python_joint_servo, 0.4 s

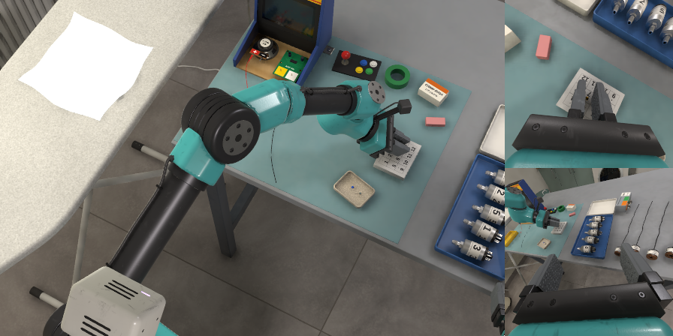R joints 31 16 114 88 44 48, 546 -393 1034, 81 47 -34, 46 -88 -11, 94. L joints -11 60 71 46 28 89, 784 -13 860, 37 -67 -64, -87 -49 1, 14. Camera -38 -287 2350, 35 31 -89, 59 -80 -5
right.servo_j([0.534, 0.283, 1.985, 1.530, 0.765, 0.837])
right.gripper.move(0.094)
left.servo_j([-0.187, 1.056, 1.244, 0.797, 0.488, 1.551])
left.gripper.move(0.014)

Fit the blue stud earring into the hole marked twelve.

left.servo_j([-0.196, 1.031, 1.256, 0.776, 0.493, 1.582])
left.gripper.move(0.024)
